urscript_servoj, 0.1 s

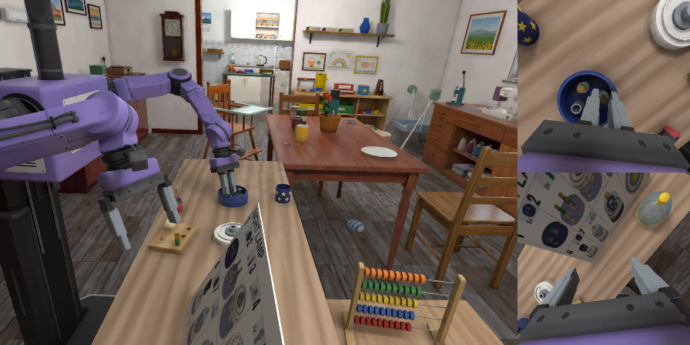R joints 124 92 69 124 44 109 37, 446 -413 1002, 31 -15 -94, -63 -77 -9, 94. L joints 103 41 58 102 76 56 -1, 538 128 836, 22 -22 -95, -71 -70 0, 20. Torso joints 716. Base. Camera 643 -925 1328, 0 93 -37, 100 2 5
servoj([2.1567, 1.6063, 1.1976, 2.1720, 0.7606, 1.9061, 0.6390]) # right
rq_move(0) # right
servoj([1.7978, 0.7097, 1.0185, 1.7785, 1.3230, 0.9794, -0.0090]) # left
rq_move(201) # left
set_torso([0.716])
set_base([0.000, 0.000, 0.0000])

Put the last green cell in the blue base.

sync()
